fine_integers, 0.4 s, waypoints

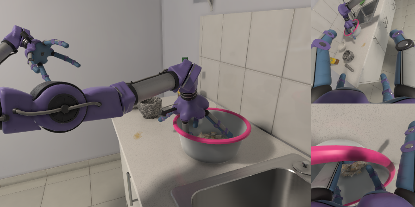R 820 -598 973, 36 0 -93, 93 -7 36, 33, tips 0 -26 178, 145 0 159, 0 27 179, -144 0 159. L 738 1 1215, -4 -87 -50, -100 -1 10, 195, tips 0 110 179, 110 0 179, 0 -110 179, -110 0 179. Camera 85 -793 1386, 84 41 -37, 42 -90 -4
81956,-59787,97252,20940,19547,3922,3321,0,-2608,17830,14473,2,15879,-36,2673,17881,-14432,29,15916,73795,112,121455,16139,-15078,8343,19540,0,10978,17881,10986,0,17877,2,-10986,17877,-10986,-1,17877

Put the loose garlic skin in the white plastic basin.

81956,-59787,101252,20855,19637,3936,3333,0,-2620,17831,14611,2,15791,-36,2723,17882,-14462,31,15904,73800,105,121449,16144,-15077,8340,19540,0,10979,17881,10987,0,17877,2,-10987,17877,-10986,-1,17877
